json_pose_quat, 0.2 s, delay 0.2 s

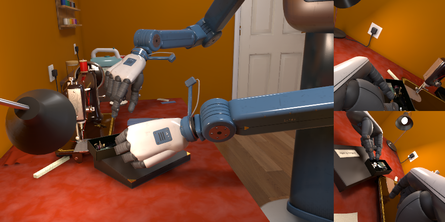R 494 -568 110, 16 -17 -97, 96 26 12, 50, tips 24 20 175, 20 121 179, 9 62 105, -14 57 94, -30 55 84. L 651 -399 82, -23 -86 -45, -97 25 1, 0, tips 21 -50 177, 22 -82 179, 9 -62 105, -14 -57 94, -30 -55 85. Camera 1200 183 402, -75 -60 -28, -61 79 -2
{"right": {"position": [0.494, -0.568, 0.110], "rotation": [0.116, 0.609, 0.785, -0.016], "gripper": 0.050, "thumb": [0.024, 0.020, 0.175], "index": [0.020, 0.121, 0.179], "middle": [0.009, 0.062, 0.105], "ring": [-0.014, 0.057, 0.094], "little": [-0.030, 0.055, 0.084]}, "left": {"position": [0.651, -0.399, 0.082], "rotation": [0.420, 0.522, -0.671, 0.318], "gripper": 0.000, "thumb": [0.021, -0.050, 0.177], "index": [0.022, -0.082, 0.179], "middle": [0.009, -0.062, 0.105], "ring": [-0.014, -0.057, 0.094], "little": [-0.030, -0.055, 0.085]}}

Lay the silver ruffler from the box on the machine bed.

{"right": {"gripper": 0.099, "thumb": [0.021, -0.016, 0.175], "index": [0.022, 0.148, 0.176], "ring": [-0.014, 0.057, 0.093], "little": [-0.030, 0.055, 0.085]}, "left": {"position": [0.650, -0.399, 0.080], "rotation": [0.420, 0.522, -0.671, 0.317], "gripper": 0.002, "thumb": [0.021, -0.050, 0.178], "index": [0.022, -0.084, 0.179], "ring": [-0.014, -0.057, 0.093], "little": [-0.030, -0.056, 0.084]}}
